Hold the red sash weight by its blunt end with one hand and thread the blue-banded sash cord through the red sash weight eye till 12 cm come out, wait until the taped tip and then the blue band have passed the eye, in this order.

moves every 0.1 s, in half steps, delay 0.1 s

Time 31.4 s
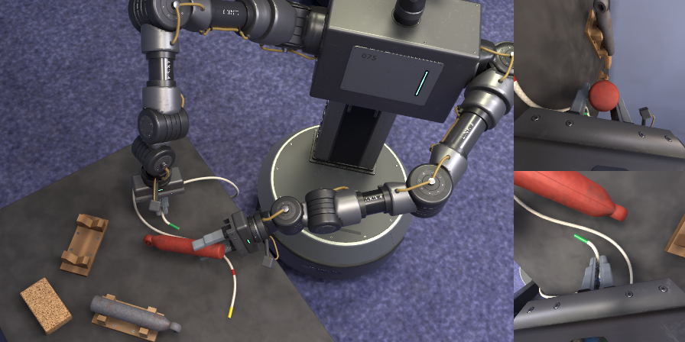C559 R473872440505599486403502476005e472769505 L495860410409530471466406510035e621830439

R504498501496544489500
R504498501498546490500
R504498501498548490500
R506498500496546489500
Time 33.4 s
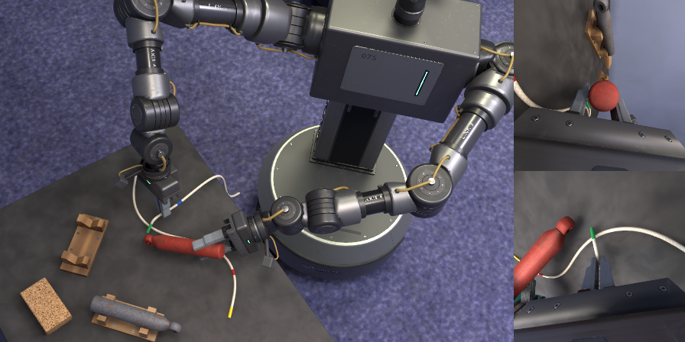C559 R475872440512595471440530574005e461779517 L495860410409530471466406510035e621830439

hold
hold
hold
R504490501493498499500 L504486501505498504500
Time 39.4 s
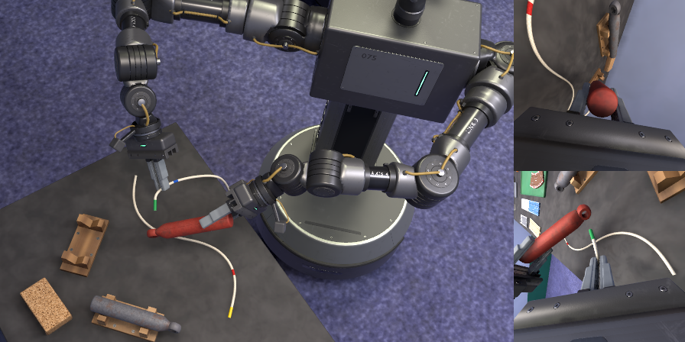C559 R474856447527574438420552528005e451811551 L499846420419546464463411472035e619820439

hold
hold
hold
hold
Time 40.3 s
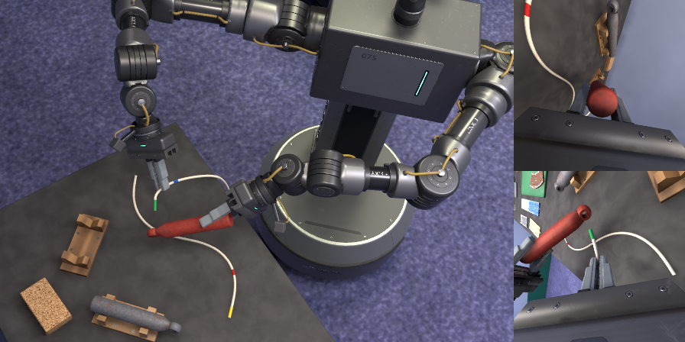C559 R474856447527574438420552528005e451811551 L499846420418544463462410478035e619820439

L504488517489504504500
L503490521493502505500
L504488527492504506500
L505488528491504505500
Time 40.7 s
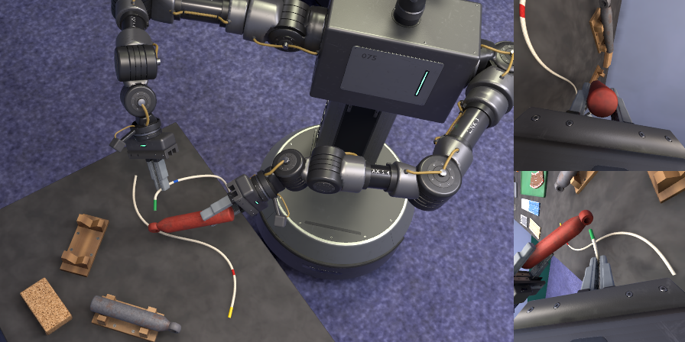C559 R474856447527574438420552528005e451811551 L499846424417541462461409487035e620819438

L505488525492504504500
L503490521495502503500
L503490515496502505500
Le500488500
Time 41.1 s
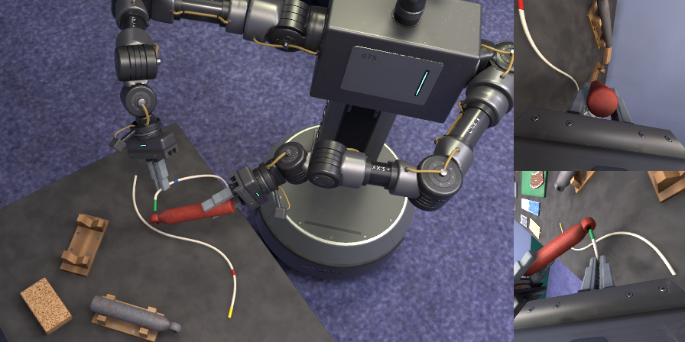C559 R474856447527574438420552528005e451811551 L500845428416539463461408492035e621819438

hold
L503492503
hold
hold
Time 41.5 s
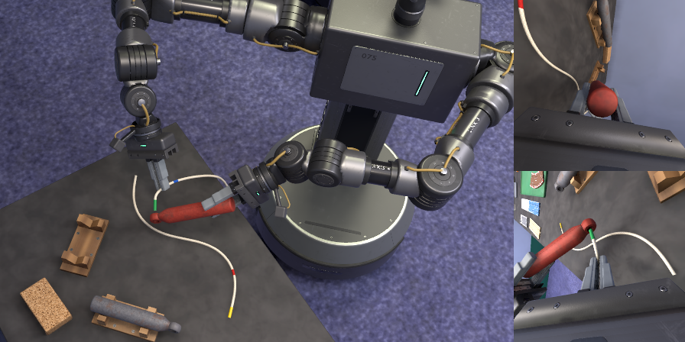C559 R474856447527574438420552528005e451811551 L500845429416539463461408493035e621818438

R503500500
R503504497
R502504494
R503502490
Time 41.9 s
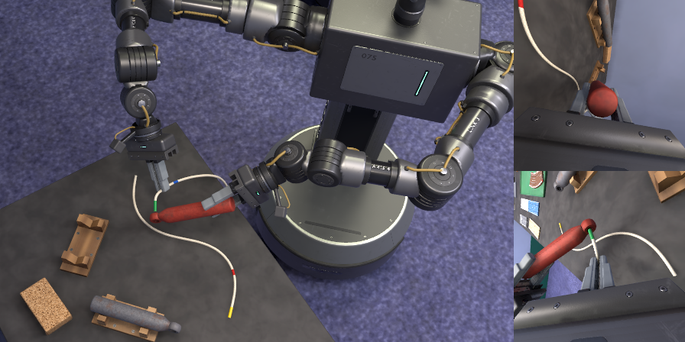C559 R474856446527574438420552528005e451810551 L500845429416539463461408493035e621818438

R504502485
R504500483
R504500483
R504502483
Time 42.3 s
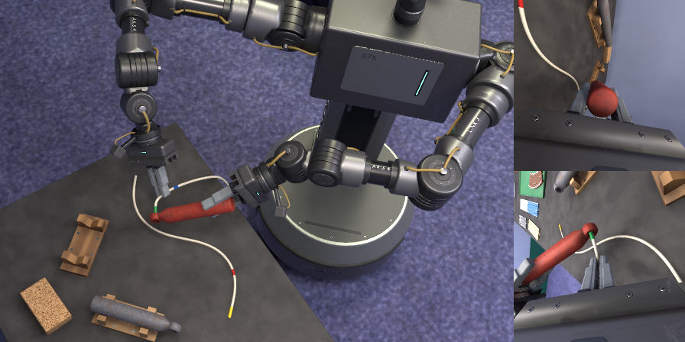C559 R474857443526574438420552528005e451804549 L500845429416539463461408493035e621818438

R501506483500500503500 L501492498497502503500
R500510482503500503500 L502496494
R495512478509496505500 L500500487498504506500
R493512474516490506500 L501504480496508507500
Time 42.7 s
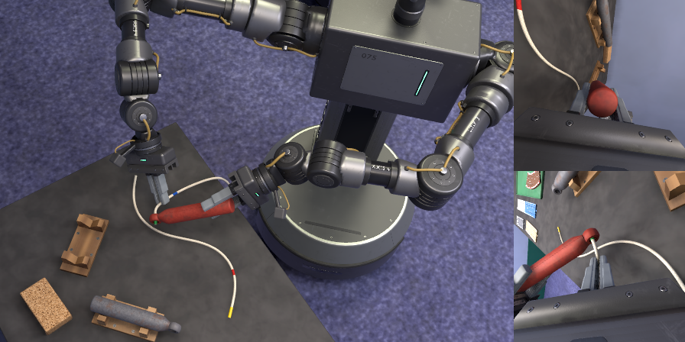C559 R474859439526575440419551529005e452797544 L499845428416539463460409494035e621818437

R490510468524482509500 L499506473495510506500
R491510467526478509500 L500508469495510506500
R491508467529476512500 L499508467495512506500
R489510470531476513500 L498510465495512506500
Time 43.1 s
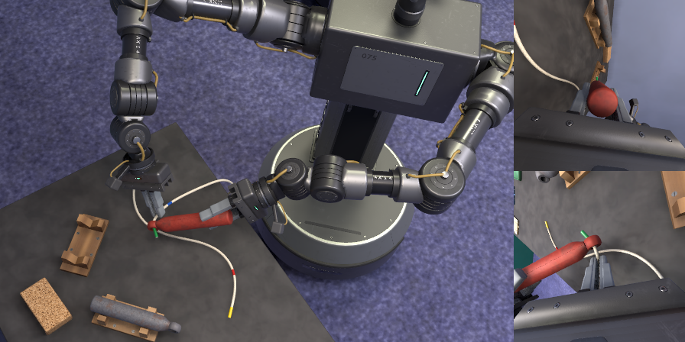C559 R472862432528586457413542526005e457783527 L498848422412537469461408499035e623820436

R490508468530478514500 L497508466495512506500
R492510469527482518500 L497512466495512506500
R495510472523486519500 L497510469495512506500
R497508476519490518500 L498508472495510506500
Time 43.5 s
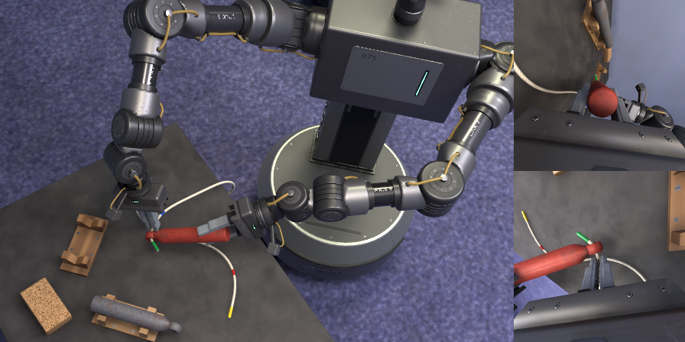C559 R470865426523595479406527520005e469775504 L497852415409535476463407505035e623822436

R499506483512494513500 L498502480495506506500
R500502487508496509500 L500498487498504506500
R500500494503498505500 L501494496
hold
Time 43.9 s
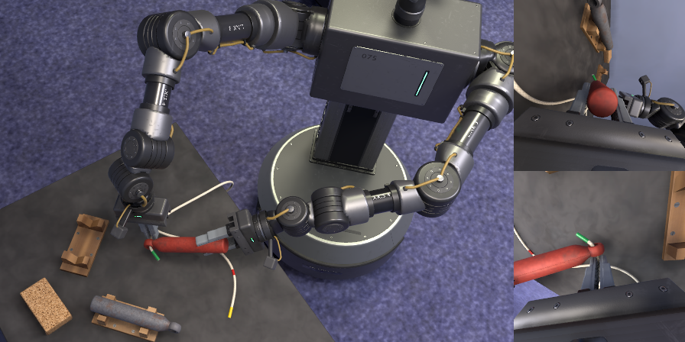C559 R469866422516598488403518517005e477773491 L496854411408534480464407509035e622824437

hold
hold
hold
hold
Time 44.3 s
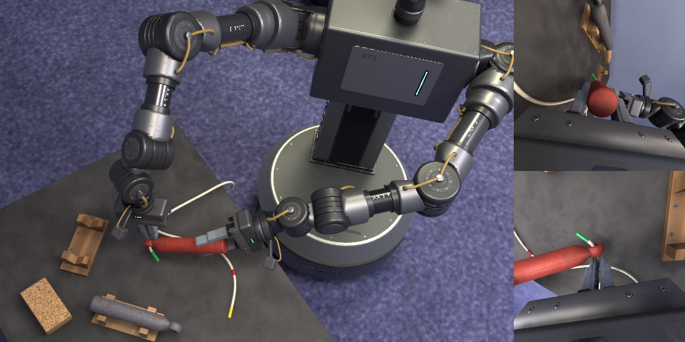C559 R469866422515598488403517517005e478773490 L496854411408534480464407509035e622824437

hold
hold
hold
hold
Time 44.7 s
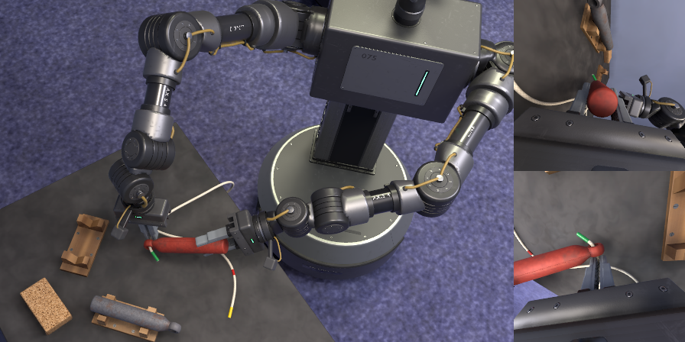C559 R469866422515598488403517517005e478773490 L496854411408534480464407509035e622824437

hold
R503498503500500500510
R503498503500500500508
hold
L502492501
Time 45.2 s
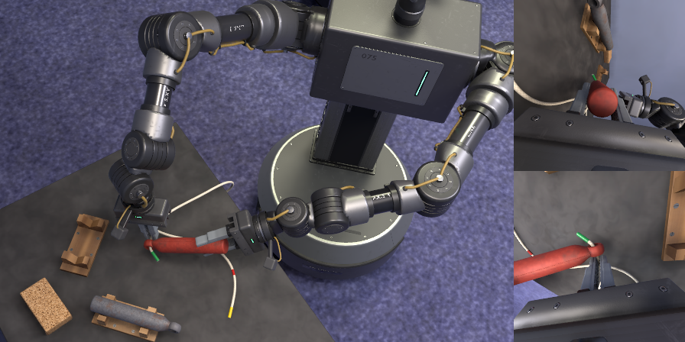C559 R469866422516598488403517517011e478773490 L496854411408534480464407509035e622824437

R502496501
hold
R502494501
R499482504
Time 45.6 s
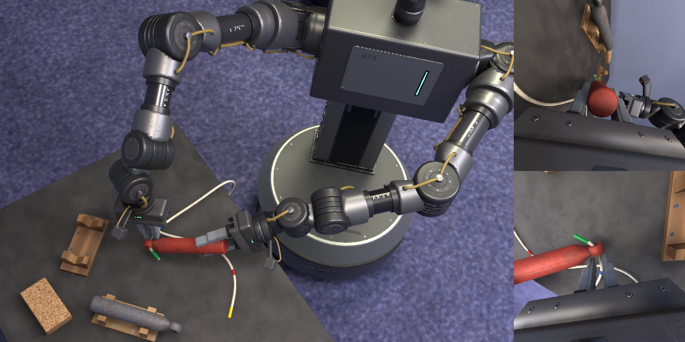C559 R469866422516598488403517517013e478773490 L496854410408534480464407509035e622824437

R496468507
R495460509
R495462509
R498474506
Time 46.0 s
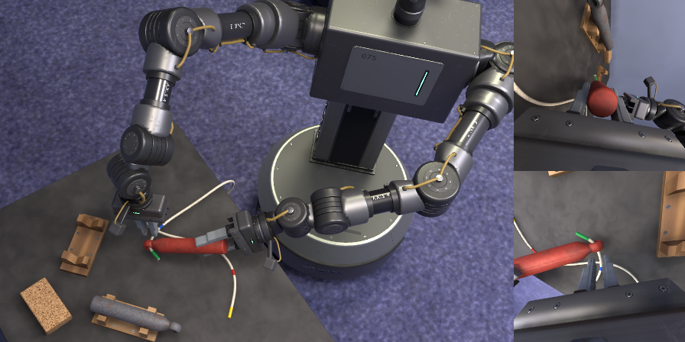C559 R468862423516598488403517517013e478771492 L496854411408534480464407509035e622824437

hold
R502498501
hold
hold
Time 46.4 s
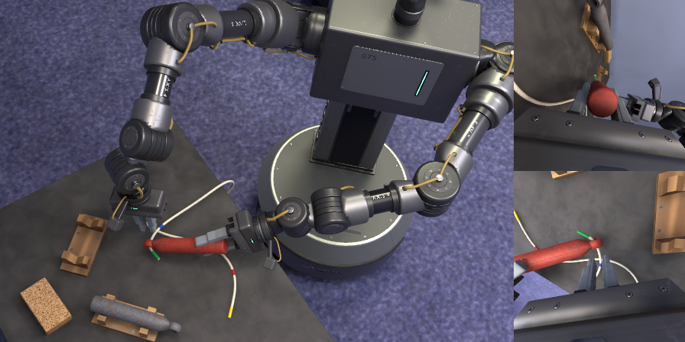C559 R467859423516598488403517517013e479769492 L496854411408534480464407509035e622824437

hold
hold
hold
R503498490500502494518
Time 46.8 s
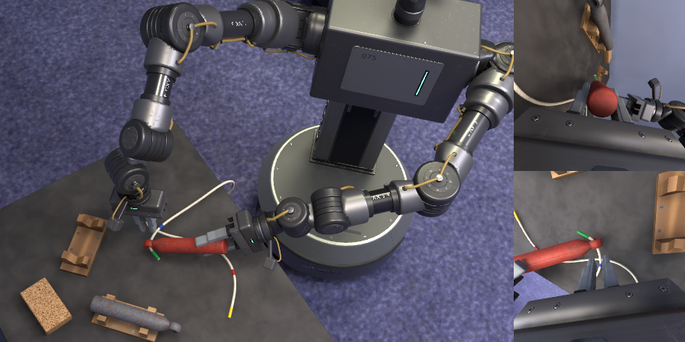C559 R467859423516598488403517517013e479769492 L496854411408534480464407509035e622824437

R507500477497506487500
R508500462495510481500
R507502454495512475500
R508502450493514474500
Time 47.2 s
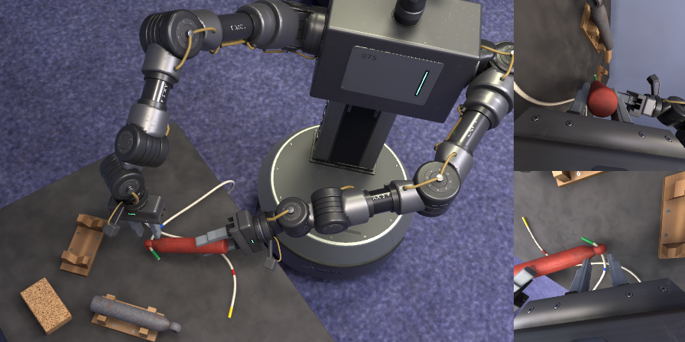C559 R468859419523596487405525521031e478773490 L496854411408534480464407509035e622824437

R507506454494514476500
R511512468496508483500
R515522482498504490500
R518526491
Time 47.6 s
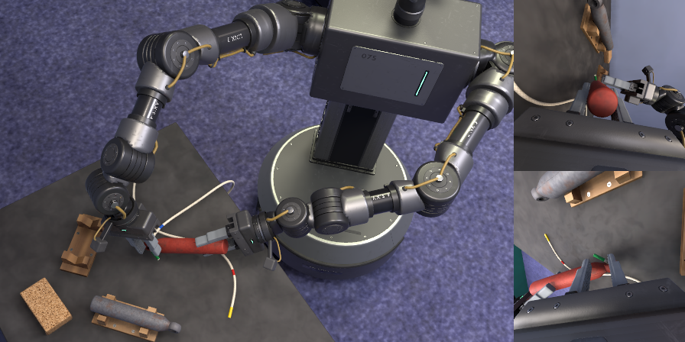C559 R469861410536591481413540527031e477783485 L496855410408534480464407509035e622824437

R515528494
R514522496497500500500
R510518498
R507508501
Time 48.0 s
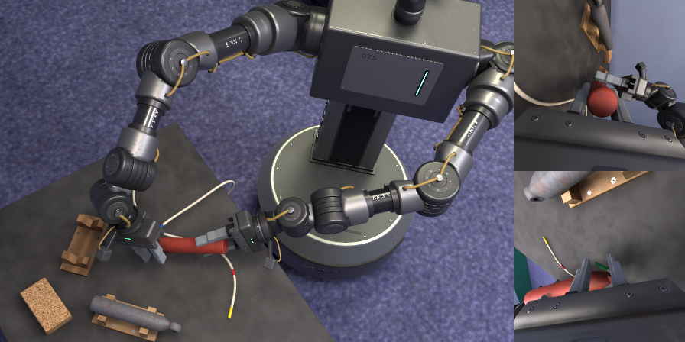C559 R472867408538590480414542527031e476786483 L496854411408534480464407509035e622824437

hold
hold
hold
R502496501500500500469
hold
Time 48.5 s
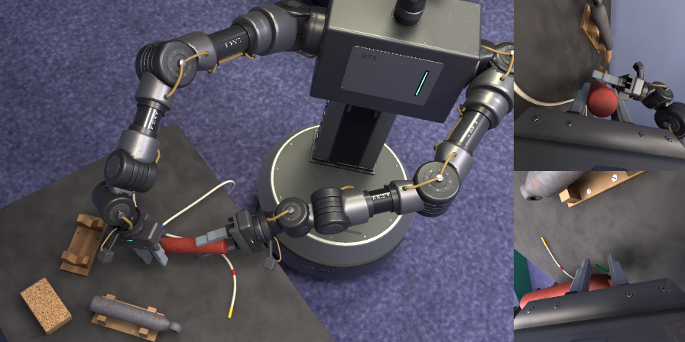C559 R473868407538590480414542527031e476787483 L496854411408534480464407509035e622824437

hold
hold
hold
hold
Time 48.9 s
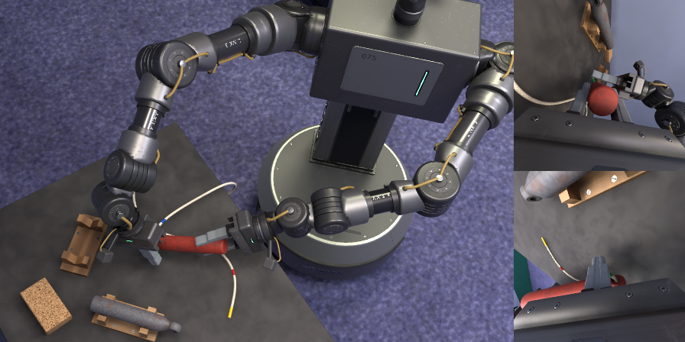C559 R473869407538590480414543527000e476787483 L496855411408534480464407509035e622824437

hold
hold
hold
hold
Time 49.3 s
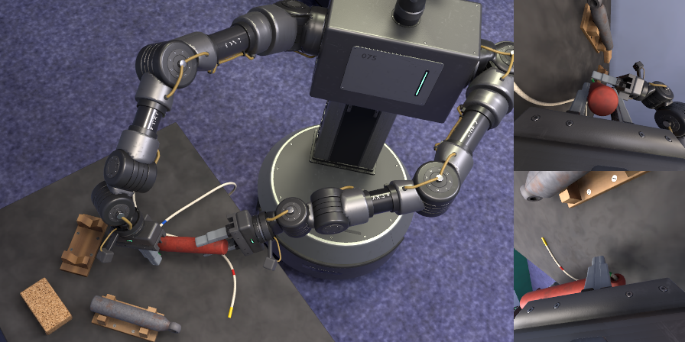C559 R473868407538590480414542527000e476787483 L496854411408534480464407509035e622824437

hold
hold
hold
hold
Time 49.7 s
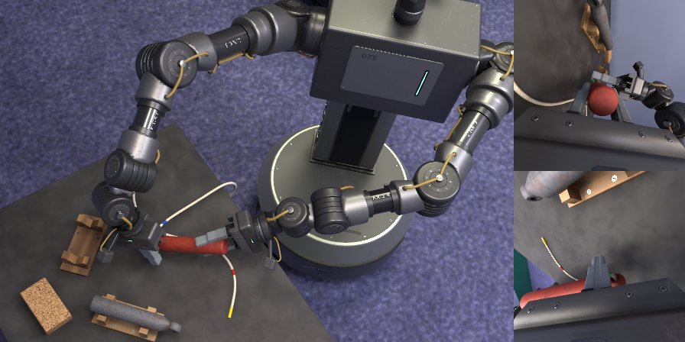C559 R473868407538590480414542527000e476787483 L496854411408534480464407509035e622824437

hold
hold
hold
hold
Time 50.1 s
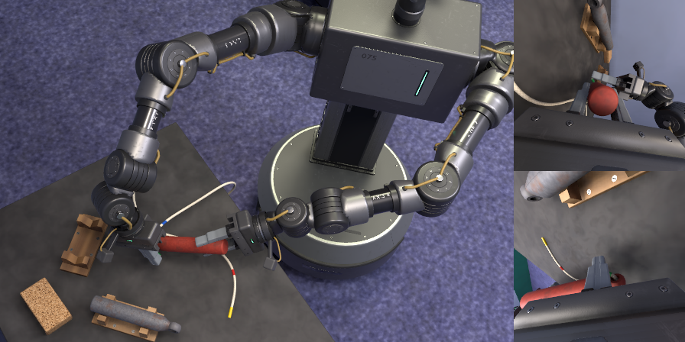C559 R473868407538590480414542527000e476787483 L496854411408534480464407509035e622824437

hold
hold
hold
R503498503500500500540
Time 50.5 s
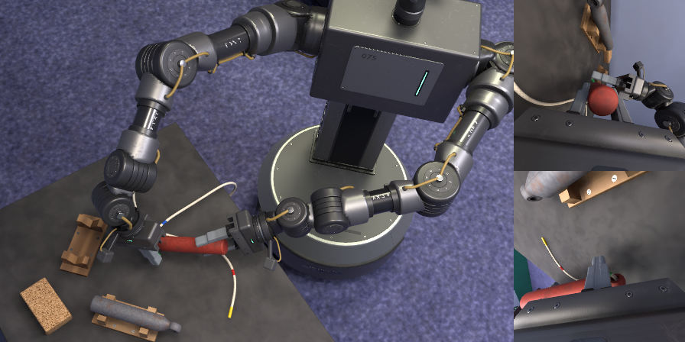C559 R473868407538590480414542527000e476787483 L496854411408534480464407509035e622824437

R503498503500500500540
R503496503500500500540
R503496503499500502540
R502496501499500502537
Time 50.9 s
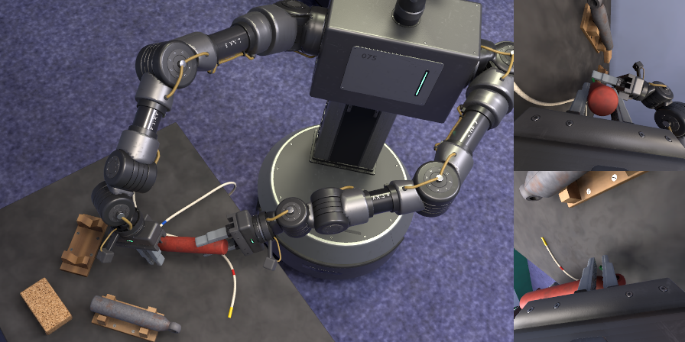C559 R473869407538590480414543527019e476787483 L496854411408534480464407509035e622824437

hold
hold
hold
hold
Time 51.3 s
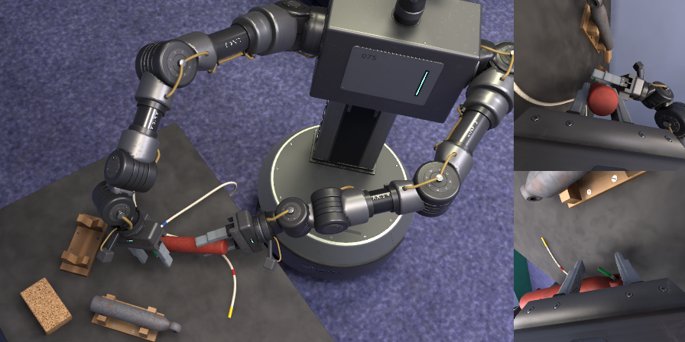C559 R473868407538590480414542527056e476787483 L496854411408534480464407509035e622824437

hold
hold
hold
R502498501
R496502502498492499500
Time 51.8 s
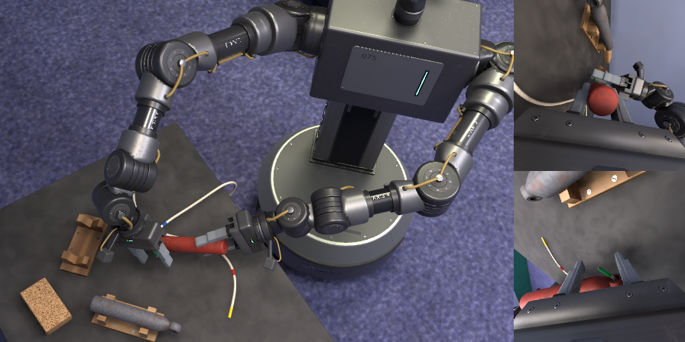C559 R473868407538590480414542527056e476787483 L496854411408534480464407509035e622824437

R491506505496482499500
R489508507494480500500
R492508509494482500500
R496504507
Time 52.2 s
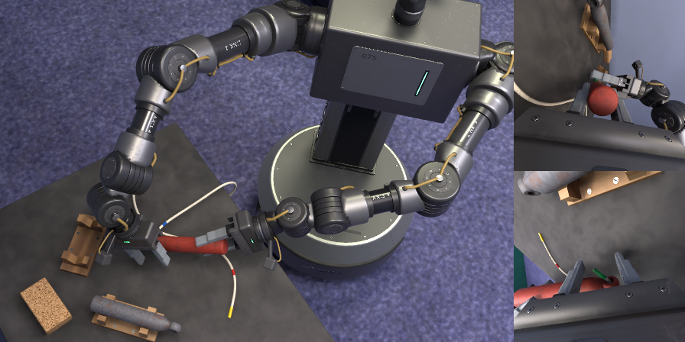C559 R471870408540590482412543518056e476789482 L496854411408534480464407509035e622824437

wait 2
R503496503
hold
R503496503501502498500
R503498505507510495500
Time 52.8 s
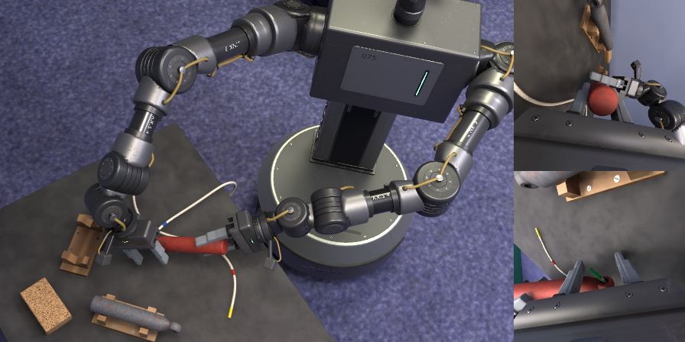C559 R470871409541589482411544514056e476790482 L496854411408534480464407509035e622824437

R506498508512516492500
R508498509513518490500
R506498508511514493500
hold
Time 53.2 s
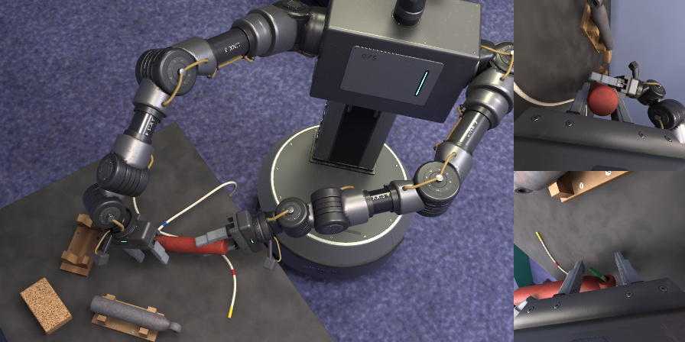C559 R471871410544588484415547525056e476791482 L496854411408534480464407509035e622824437

hold
hold
R502496501500500500460
R502496501500500500460
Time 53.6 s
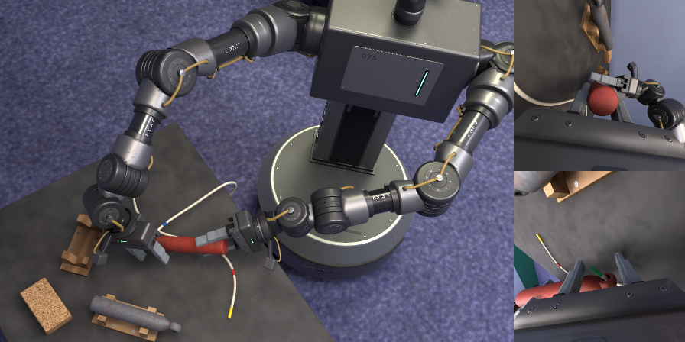C559 R471871410545588485416547528056e476791481 L496854411408534480464407509035e622824437

R503496503500500500460
R503498503500500500462
hold
hold
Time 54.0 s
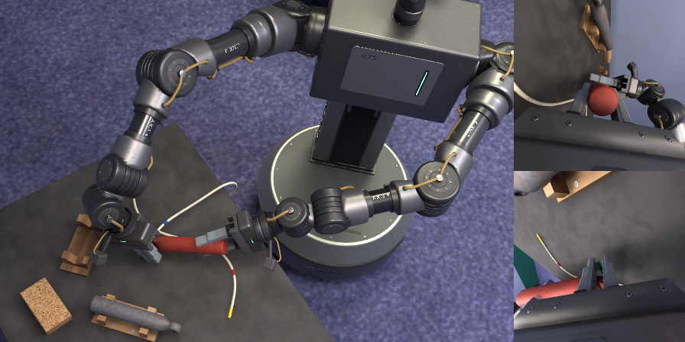C559 R471871410545588485417547529006e476791481 L496854411408534480464407509035e622824437

hold
hold
hold
hold
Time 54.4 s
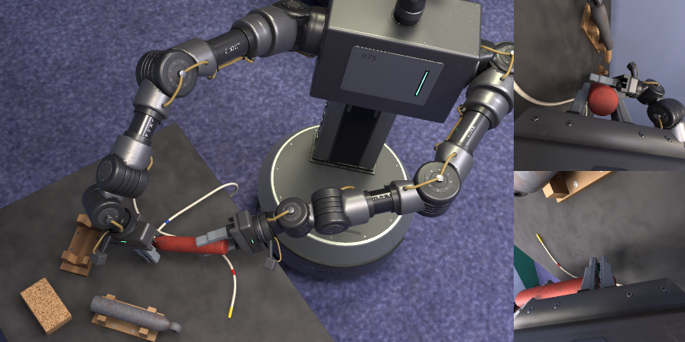C559 R471871410545588485417547528006e476792481 L497854411408534480464407509035e622824437

hold
hold
hold
hold
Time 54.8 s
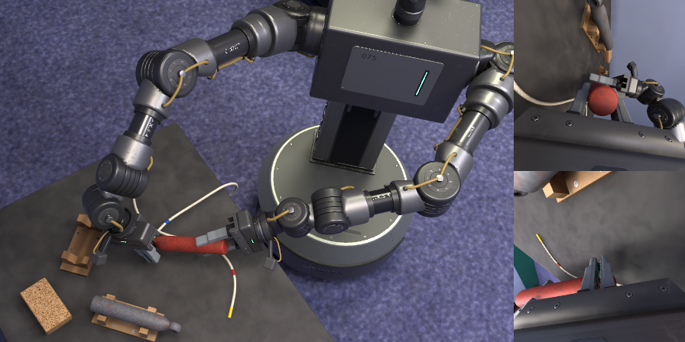C559 R471871410545588485417547528006e476792481 L497854411408534480464407509035e622824437

hold
hold
R500496506500504503500 L501494508499504504500
R494496510502508504500 L500494516499506504500
